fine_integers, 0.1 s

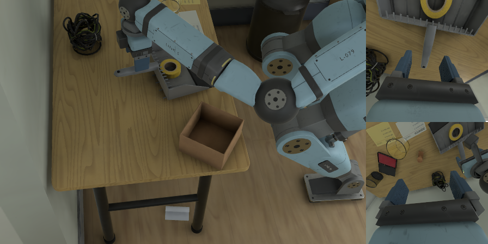R 649 0 299, 0 0 -100, 0 100 0, 94. L 700 177 96, 0 0 -100, -35 94 0, 63. Camera 634 1045 1011, -5 -58 -81, -100 1 5
64949,-47,29886,0,31415,1,9400,69987,17678,9648,-5659,30901,-14,6300

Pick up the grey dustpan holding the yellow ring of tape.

64960,-46,29876,0,31416,0,9400,69983,17676,7262,-5658,30908,-9,6300
